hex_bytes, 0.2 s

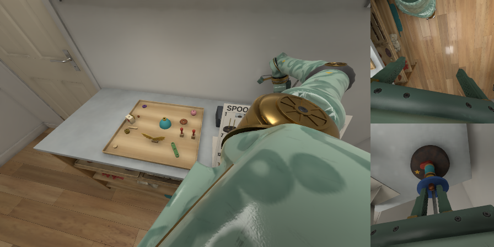R 518 429 548, 37 91 -19, 43 1 90, 20. L -384 228 -132, 0 100 0, -57 0 -82, 110. Base. Head -55 48. Camera 554, 0 74 67, 100 0 0

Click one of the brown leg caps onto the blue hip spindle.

80780680C7F28047FAD16800800800800800800000800800800800800
